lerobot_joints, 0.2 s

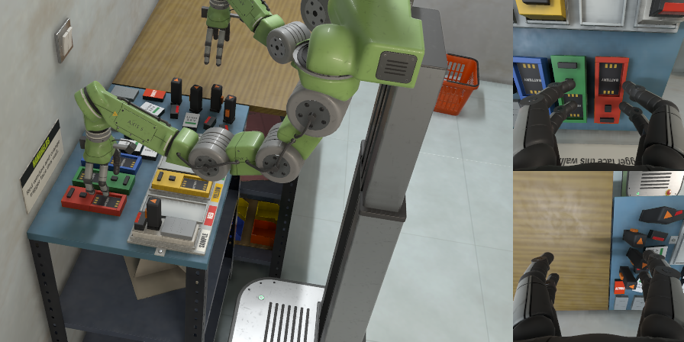R joints 40 -18 97 34 121 146 -9, 401 -466 166, 0 0 -100, 0 100 0, 126, tips 18 -74 147, 18 74 147, -18 74 147, -18 -74 147. L joints -12 20 36 50 51 -136 -27, 589 91 71, -1 0 -100, 0 100 0, 68, tips 18 42 146, 18 -42 146, -18 -42 146, -18 42 146. Torso joints 760. Base. Camera 127 1242 1226, 5 -74 -67, -99 -14 9
{"right_j1.pos": 40.0, "right_j2.pos": -18.2, "right_j3.pos": 96.5, "right_j4.pos": 33.7, "right_j5.pos": 121.3, "right_j6.pos": 146.1, "right_j7.pos": -8.7, "right_grip.pos": 100, "right_thumb_x.pos": 18.4, "right_thumb_y.pos": -73.8, "right_thumb_z.pos": 146.7, "right_index_x.pos": 18.4, "right_index_y.pos": 73.7, "right_index_z.pos": 146.7, "right_middle_x.pos": -18.4, "right_middle_y.pos": 73.7, "right_middle_z.pos": 146.7, "right_ring_x.pos": -18.4, "right_ring_y.pos": -73.7, "right_ring_z.pos": 146.7, "left_j1.pos": -11.6, "left_j2.pos": 20.1, "left_j3.pos": 35.7, "left_j4.pos": 50.2, "left_j5.pos": 51.2, "left_j6.pos": -135.8, "left_j7.pos": -27.5, "left_grip.pos": 54, "left_thumb_x.pos": 18.4, "left_thumb_y.pos": 42.3, "left_thumb_z.pos": 146.4, "left_index_x.pos": 18.4, "left_index_y.pos": -41.7, "left_index_z.pos": 146.4, "left_middle_x.pos": -18.4, "left_middle_y.pos": -41.8, "left_middle_z.pos": 146.5, "left_ring_x.pos": -18.4, "left_ring_y.pos": 41.8, "left_ring_z.pos": 146.5, "t1.pos": 760.3, "forward.pos": 0.0, "left.pos": 0.0, "turn_left.pos": 0.0}

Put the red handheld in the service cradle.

{"right_j1.pos": 40.1, "right_j2.pos": -18.1, "right_j3.pos": 96.6, "right_j4.pos": 33.7, "right_j5.pos": 120.8, "right_j6.pos": 146.8, "right_j7.pos": -9.3, "right_grip.pos": 100, "right_thumb_x.pos": 18.4, "right_thumb_y.pos": -73.8, "right_thumb_z.pos": 146.7, "right_index_x.pos": 18.4, "right_index_y.pos": 73.6, "right_index_z.pos": 146.7, "right_middle_x.pos": -18.4, "right_middle_y.pos": 73.6, "right_middle_z.pos": 146.7, "right_ring_x.pos": -18.4, "right_ring_y.pos": -73.6, "right_ring_z.pos": 146.7, "left_j1.pos": -9.1, "left_j2.pos": 31.6, "left_j3.pos": 25.7, "left_j4.pos": 44.5, "left_j5.pos": 45.0, "left_j6.pos": -126.9, "left_j7.pos": -36.0, "left_grip.pos": 54, "left_thumb_x.pos": 18.4, "left_thumb_y.pos": 42.6, "left_thumb_z.pos": 146.4, "left_index_x.pos": 18.4, "left_index_y.pos": -42.4, "left_index_z.pos": 146.4, "left_middle_x.pos": -18.4, "left_middle_y.pos": -42.5, "left_middle_z.pos": 146.4, "left_ring_x.pos": -18.4, "left_ring_y.pos": 42.5, "left_ring_z.pos": 146.4, "t1.pos": 758.8, "forward.pos": -0.1, "left.pos": 0.0, "turn_left.pos": 0.0}
